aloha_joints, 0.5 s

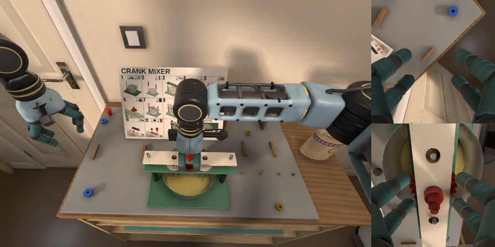R joints 87 22 -92 108 87 -88 -92, 383 -9 1043, -1 0 -100, -100 2 1, 52, tips 18 -34 131, 19 34 131, -19 33 131, -19 -33 131. L joints 81 75 -71 115 92 -101 -11, 419 330 1123, 0 0 -100, -64 77 0, 50, tips 19 33 131, 19 -33 131, -19 -32 131, -19 32 131. Torso joints 804. Base. Head 0 50. Camera 131 2 1500, 64 0 -77, 0 -100 0
[1.415, 1.314, -1.233, 2.000, 1.608, -1.758, -0.193, 0.45, 0.019, 0.033, 0.131, 0.019, -0.033, 0.131, -0.019, -0.032, 0.131, -0.019, 0.032, 0.131, 1.516, 0.377, -1.606, 1.880, 1.517, -1.537, -1.613, 0.46, 0.018, -0.034, 0.131, 0.019, 0.034, 0.131, -0.019, 0.033, 0.131, -0.019, -0.033, 0.131, 0.804, 0.000, 0.000, 0.000, 0.002, 0.873]

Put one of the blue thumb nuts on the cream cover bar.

[1.360, 1.359, -1.258, 2.043, 1.576, -1.686, -0.190, 0.45, 0.019, 0.033, 0.131, 0.019, -0.034, 0.131, -0.019, -0.033, 0.131, -0.019, 0.033, 0.131, 1.516, 0.379, -1.606, 1.885, 1.517, -1.537, -1.610, 0.48, 0.018, -0.035, 0.131, 0.019, 0.035, 0.131, -0.019, 0.035, 0.131, -0.019, -0.035, 0.131, 0.804, 0.000, 0.000, 0.000, 0.003, 0.873]
